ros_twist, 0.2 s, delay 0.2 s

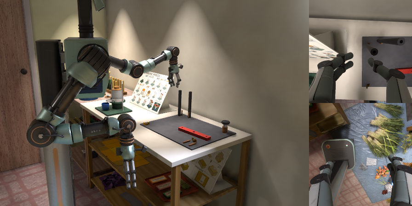R 185 -261 825, 0 -6 -100, 1 -100 6, 126, tips 0 -75 146, 12 74 147, -12 74 147. L 647 483 1051, 11 5 -99, 33 -94 -1, 34, tips 0 26 145, 12 -25 147, -12 -25 147. Base. Camera 33 -1252 1426, 25 93 -27, 97 -26 1

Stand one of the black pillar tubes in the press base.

right_twist: {linear: {x: 0.000, y: 0.000, z: 0.000}, angular: {x: 0.00, y: 0.00, z: 0.00}}
right_gripper: {position: 0.126}
right_thumb: {thumb_x: 0.000, thumb_y: 0.000, thumb_z: 0.000}
right_index: {index_x: 0.000, index_y: 0.000, index_z: 0.000}
right_middle: {middle_x: 0.000, middle_y: 0.000, middle_z: 0.000}
left_twist: {linear: {x: 0.031, y: -0.034, z: 0.001}, angular: {x: 0.00, y: -0.01, z: 0.03}}
left_gripper: {position: 0.034}
left_thumb: {thumb_x: 0.000, thumb_y: 0.000, thumb_z: 0.000}
left_index: {index_x: 0.000, index_y: 0.000, index_z: 0.000}
left_middle: {middle_x: 0.000, middle_y: 0.000, middle_z: 0.000}
cmd_vel: {linear: {x: 0.000, y: 0.000}, angular: {z: 0.00}}
